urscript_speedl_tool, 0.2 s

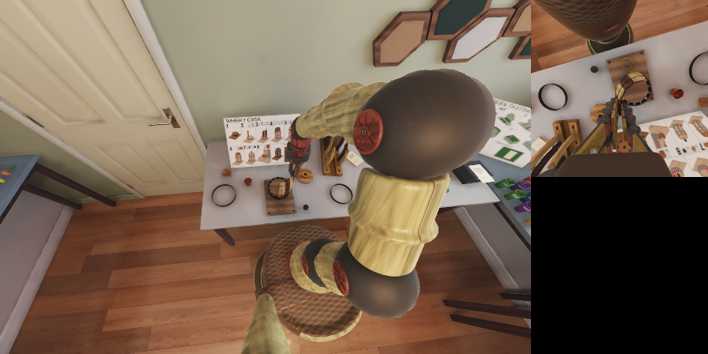R 132 707 435, 2 100 1, -99 2 13, 6. Base. Camera 945, 0 87 50, 100 0 0

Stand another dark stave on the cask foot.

speedl(in_tool([-0.003, 0.000, 0.028, 0.00, 0.00, 0.00]), a=5)
rq_move(255)
set_base([0.000, 0.000, 0.00])
